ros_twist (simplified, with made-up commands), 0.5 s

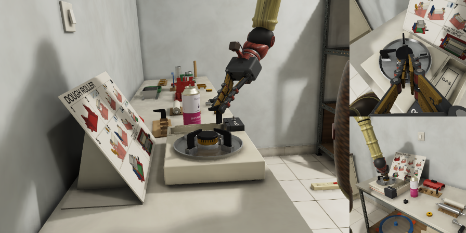R 496 25 158, 28 71 -64, 93 -37 -1, 5. Base. Camera 244 832 371, 43 -86 -27, -90 -43 -7

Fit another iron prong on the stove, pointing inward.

twist: {linear: {x: -0.010, y: 0.005, z: -0.032}, angular: {x: 0.00, y: 0.00, z: 0.03}}
gripper: {position: 0.000}
cmd_vel: {linear: {x: 0.000, y: 0.000}, angular: {z: 0.000}}
